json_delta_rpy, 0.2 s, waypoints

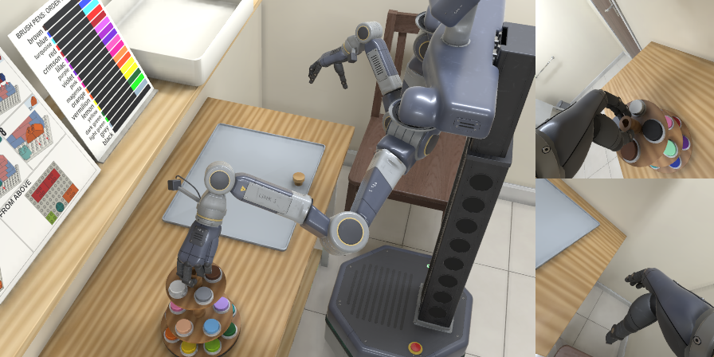R 402 -341 118, 0 0 -100, 100 0 0, 96, tips 15 -12 123, 21 106 124, 4 106 125, -13 107 122, -28 104 102. L 484 616 222, 0 1 -100, -11 -99 -1, 21, tips 15 -28 124, 24 -64 125, 7 -65 125, -10 -43 56, -22 -42 51. Base. Camera 63 1384 1357, 22 -68 -70, -95 -31 0

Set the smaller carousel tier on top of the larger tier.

{"right": {"position": {"x": -0.2, "y": -0.7, "z": 0.1}, "rotation": {"roll": -0.1, "pitch": 0.0, "yaw": 0.0}}, "left": {"position": {"x": -0.8, "y": 0.6, "z": -1.2}, "rotation": {"roll": 0.6, "pitch": -0.3, "yaw": -1.5}, "grip": 0.07, "thumb": {"thumb_x": 2.0, "thumb_y": -22.9, "thumb_z": -8.0}, "index": {"index_x": -2.0, "index_y": 10.9, "index_z": -3.0}, "middle": {"middle_x": -0.5, "middle_y": 11.0, "middle_z": -4.8}, "ring": {"ring_x": -0.3, "ring_y": 0.5, "ring_z": 0.3}, "little": {"little_x": 0.4, "little_y": 0.0, "little_z": 0.1}}, "base": {"forward": 0.1, "left": -0.1, "turn_left": 0.0}}
